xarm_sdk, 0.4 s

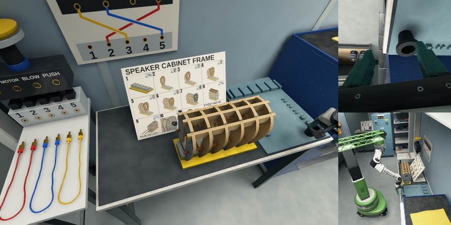R 336 -523 93, -5 -42 -91, 99 -16 2, 72. Base. Head -44 50. Camera 497 141 622, 46 -45 -77, -69 -72 0
arm.set_servo_cartesian([336.2, -523.4, 92.7, 178.9, 24.8, 80.3])
arm.set_gripper_position(652)
base.move(0.0, 0.0, 0.0)
head.move(-44.0, 50.1)

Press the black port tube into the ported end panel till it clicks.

arm.set_servo_cartesian([358.4, -558.4, 90.3, 179.6, 25.1, 81.6])
